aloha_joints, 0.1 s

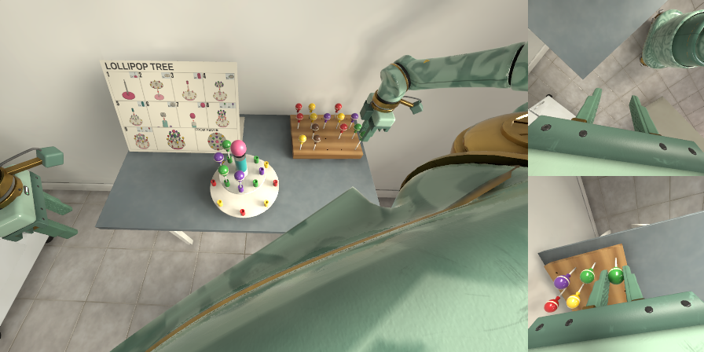R joints 66 91 -96 93 -110 65 -69, 310 -572 112, 0 0 -100, -82 58 -1, 24. L joints 103 47 -111 111 116 -88 0, 432 219 233, 0 0 -100, -100 -2 0, 48. Torso joints 397. Base. Head -33 60. Camera 103 -37 637, 42 -28 -86, -55 -83 0
[1.798, 0.825, -1.941, 1.937, 2.025, -1.534, -0.008, 0.44, 1.152, 1.581, -1.669, 1.625, -1.918, 1.140, -1.210, 0.21, 0.397, 0.000, 0.000, 0.000, -0.583, 1.040]

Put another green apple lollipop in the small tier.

[1.797, 0.826, -1.941, 1.936, 2.025, -1.534, -0.010, 0.44, 1.189, 1.636, -1.599, 1.745, -1.989, 1.277, -1.186, 0.00, 0.397, 0.000, 0.000, 0.000, -0.580, 1.041]
